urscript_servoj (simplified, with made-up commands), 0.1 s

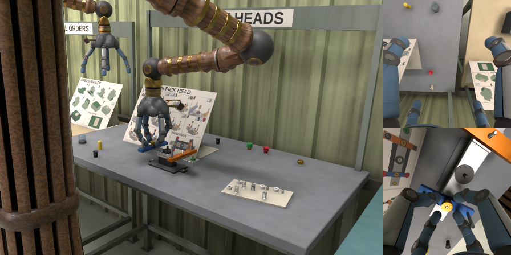R joints 29 69 -117 122 57 -80 -63, 417 -4 91, 0 0 -100, -96 28 0, 44, tips 0 -31 178, 32 0 179, 0 32 179, -32 0 179. L joints 79 96 -100 115 91 -78 -7, 566 470 318, 0 0 -100, -73 68 0, 195, tips 0 110 179, 110 0 179, 0 -109 179, -110 0 179. Torso joints 532. Base. Camera -523 -940 507, 76 60 -26, 63 -78 3
right: servoj([0.5065, 1.1965, -2.0495, 2.1251, 0.9935, -1.3982, -1.0924])
right: rq_move(198)
right: set_thumb([0.000, -0.031, 0.178])
right: set_index([0.032, 0.000, 0.179])
right: set_middle([0.000, 0.032, 0.179])
right: set_ring([-0.032, 0.000, 0.179])
left: servoj([1.3730, 1.6689, -1.7491, 2.0059, 1.5815, -1.3652, -0.1250])
left: rq_move(0)
left: set_thumb([0.000, 0.110, 0.179])
left: set_index([0.110, 0.000, 0.179])
left: set_middle([0.000, -0.109, 0.179])
left: set_ring([-0.110, 0.000, 0.179])
set_torso([0.532])
set_base([0.000, 0.000, 0.0000])

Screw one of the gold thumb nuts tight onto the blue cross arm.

right: servoj([0.5071, 1.1958, -2.0496, 2.1253, 0.9930, -1.3985, -1.0907])
right: rq_move(207)
right: set_thumb([0.000, -0.027, 0.179])
right: set_index([0.027, 0.000, 0.179])
right: set_middle([0.000, 0.027, 0.179])
right: set_ring([-0.026, 0.000, 0.179])
left: set_middle([0.000, -0.110, 0.179])
set_base([0.000, 0.000, 0.0002])
